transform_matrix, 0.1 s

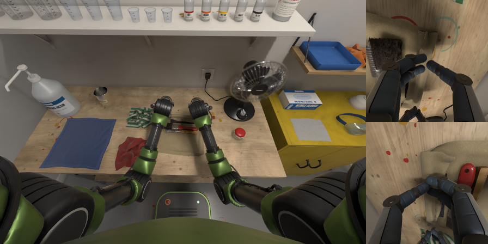R 604 -74 964, 23 0 -97, -97 4 -23, 0, tips 0 -5 141, 12 7 144, -12 6 144. L 615 93 964, 22 0 -97, 97 3 22, 0, tips 0 8 142, 12 -9 144, -12 -10 144. Base. Head 0 58. Camera 103 0 1677, 53 0 -85, 0 -100 0
right matrix: -0.039 -0.973 0.227 0.604 -0.999 0.040 -0.003 -0.074 -0.006 -0.227 -0.974 0.964; gripper: 0.000; thumb: 0.000 -0.005 0.141; index: 0.012 0.007 0.144; middle: -0.012 0.006 0.144
left matrix: -0.027 0.974 0.225 0.615 1.000 0.028 -0.002 0.093 -0.009 0.225 -0.974 0.964; gripper: 0.000; thumb: 0.000 0.008 0.142; index: 0.012 -0.009 0.144; middle: -0.012 -0.010 0.144
base: 0.000 0.000 0.000
head: 0.001 1.013

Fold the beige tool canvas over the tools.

right matrix: -0.039 -0.989 0.140 0.601 -0.999 0.039 -0.003 -0.075 -0.002 -0.140 -0.990 0.949; gripper: 0.012; thumb: 0.000 -0.015 0.145; index: 0.012 0.014 0.146; middle: -0.012 0.014 0.146
left matrix: -0.028 0.989 0.143 0.612 1.000 0.028 -0.002 0.093 -0.006 0.143 -0.990 0.949; gripper: 0.003; thumb: 0.000 0.011 0.144; index: 0.012 -0.011 0.145; middle: -0.012 -0.011 0.145
